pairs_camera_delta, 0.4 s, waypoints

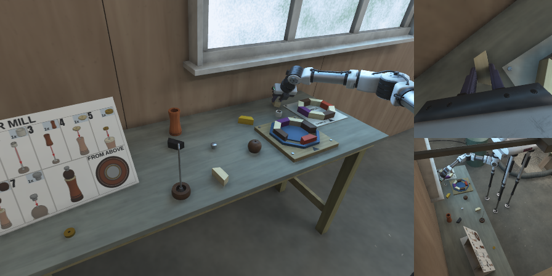R 374 -204 1327, -13 36 92, 99 3 12, 27. Base. Camera 617, 2 -82 -57

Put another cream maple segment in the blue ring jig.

position x=+60 y=+41 z=-143 rotation rx=+0.6 ry=+7.3 rz=+9.9 grip=-27 | base forward=+0 left=+0 turn_left=+0.0
